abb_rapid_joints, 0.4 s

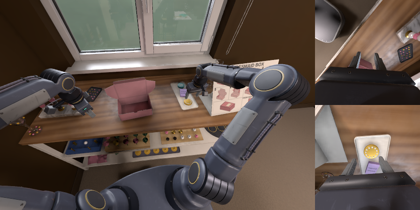R joints 30 27 20 88 -33 55 1, 518 -372 66, 18 0 -98, -1 100 0, 68. L joints 36 19 56 100 -41 70 -28, 457 222 161, 18 0 -98, 84 52 15, 41. Torso joints 373. Base. Head -14 50. Camera 47 -19 622, 62 -15 -77, -24 -97 0
T_ROB_R: MoveAbsJ [30.2,27.4,20.3,88.3,-32.5,54.8,1.0], vmax, fine, tool0;
T_ROB_R: g_MoveTo 68.2;
T_ROB_L: MoveAbsJ [36.3,19.1,56.1,100.1,-40.6,70.1,-28.1], vmax, fine, tool0;
T_ROB_L: g_MoveTo 40.9;
Set_torso [372.9];
Set_base [0.0,0.0,0.0];
Set_head [-13.9,50.1];

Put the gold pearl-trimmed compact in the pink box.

T_ROB_R: MoveAbsJ [32.2,28.0,22.7,88.0,-32.0,55.2,-8.9], vmax, fine, tool0;
T_ROB_R: g_MoveTo 71.2;
Set_base [0.1,-0.1,0.0];
